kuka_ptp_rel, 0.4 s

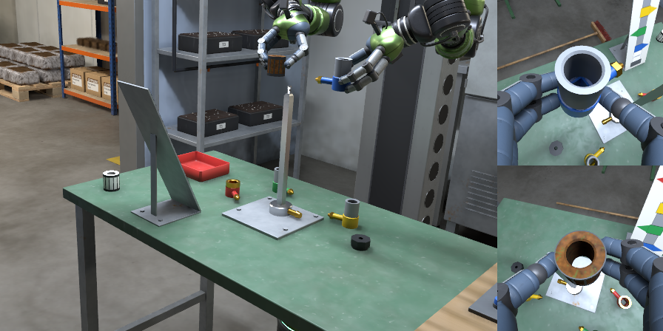R joints -14 -9 118 48 -72 64, 518 -15 370, 71 28 -65, 36 -93 0, 35, tips 0 -26 145, 12 26 146, -12 26 147. L joints 19 1 107 63 -104 41, 557 196 364, 66 -38 -64, -50 -86 0, 31, tips 0 24 145, 12 -24 147, -12 -25 146. Torso joints 793. Base. Camera 1544 849 563, -70 -64 -32, -69 73 5

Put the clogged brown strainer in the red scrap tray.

R: PTP_REL {A1 14.15, A2 -5.07, A3 -4.46, A4 6.42, A5 -2.37, A6 -14.50}
R: GRIP(20.1)
L: PTP_REL {A1 0.00, A2 0.11, A3 -0.19, A4 -0.01, A5 0.02, A6 -0.04}
L: GRIP(16.8)
